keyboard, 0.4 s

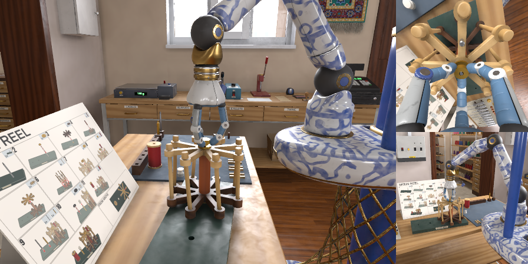R 19 211 651, -1 100 -1, 51 0 -86, 19, tips 0 -19 146, 15 9 146, -14 8 146. Base. Camera 405, 0 28 96, 100 0 0

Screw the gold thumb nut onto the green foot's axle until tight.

> e3 x15 thumb 0 -10 7 index 12 6 11 middle -11 7 10
